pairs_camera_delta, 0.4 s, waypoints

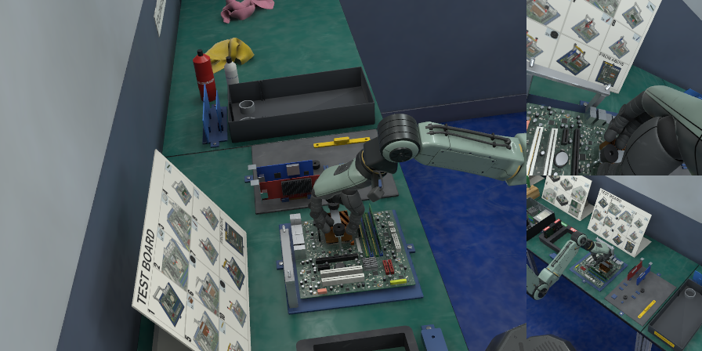R 156 102 1336, 14 78 61, -89 -18 43, 30, tips 19 32 148, 31 80 150, 9 81 150, -13 49 80. Base. Camera 991, -12 -79 -61

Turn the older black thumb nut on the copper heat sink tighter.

position x=+0 y=-1 z=-1 rotation rx=-2.5 ry=-15.4 rz=-11.1 grip=-1 thumb thumb_x=+0 thumb_y=+0 thumb_z=+0 index index_x=+0 index_y=+0 index_z=+0 middle middle_x=+0 middle_y=+0 middle_z=+0 ring ring_x=+0 ring_y=+0 ring_z=+0 | base forward=+0 left=+0 turn_left=+0.0
